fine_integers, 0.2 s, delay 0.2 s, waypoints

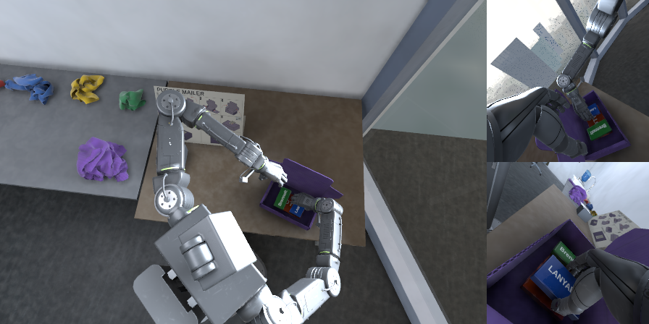R 483 -29 51, 6 8 -100, -37 93 5, 53, tips 12 9 105, 17 77 107, 3 71 105, -10 71 102, -23 71 93. L 388 99 323, 0 0 -100, -53 85 0, 62, tips 13 -2 105, 18 -76 105, 3 -76 105, -11 -77 102, -23 -78 91. Base. Camera 106 -76 1374, 23 27 -94, 76 -65 -1
48341,-2869,5070,-5767,30134,1030,5268,1244,868,10463,1721,7727,10718,310,7066,10548,-1045,7108,10236,-2280,7079,9292,38799,9900,32295,-8591,30213,-22,6218,1258,-168,10462,1767,-7646,10512,293,-7648,10509,-1065,-7666,10242,-2304,-7817,9057,0,0,0

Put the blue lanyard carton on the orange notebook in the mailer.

48343,-2842,3388,-5680,30085,1005,5457,1242,718,10473,1724,7794,10706,301,7167,10550,-1045,7251,10236,-2303,7133,9189,38822,9872,32278,-8592,30234,29,6214,1326,-13,10457,1764,-7664,10510,297,-7572,10511,-1062,-7593,10242,-2305,-7837,9082,70,-24,-3
